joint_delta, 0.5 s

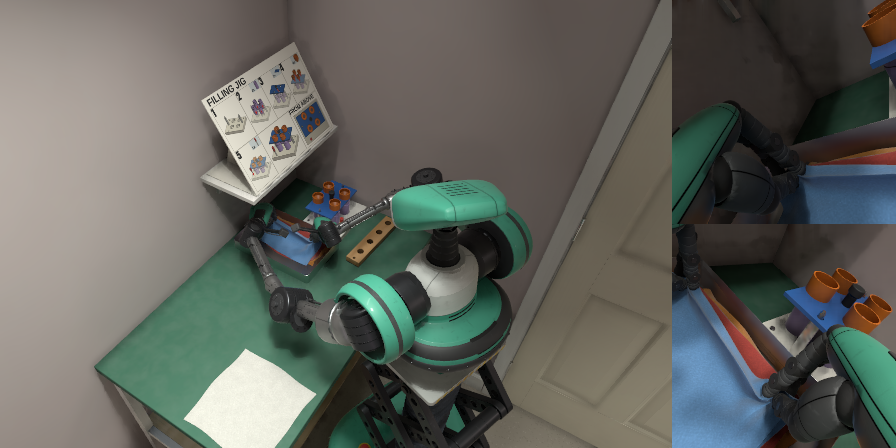R joints 89 14 -103 91 35 -91 129, 562 -1 56, 27 7 -96, 75 -64 17, 0, tips 14 45 121, 27 50 126, 6 60 123, -10 43 56, -22 42 51. L joints 59 12 -34 44 89 -36 -59, 735 62 55, 35 -40 -85, -64 56 -53, 0, tips 15 -42 123, 26 -48 125, 5 -55 122, -10 -43 56, -22 -42 51. Torso joints 242. Base. Camera -399 658 1273, 56 -44 -70, -61 -80 1

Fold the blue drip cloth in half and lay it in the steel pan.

R496501498499497504499539t502475503i497523499m500512502r500497509l501497508 L502495504490504501487538t501523501i498476500m501482504r500503509l501502509
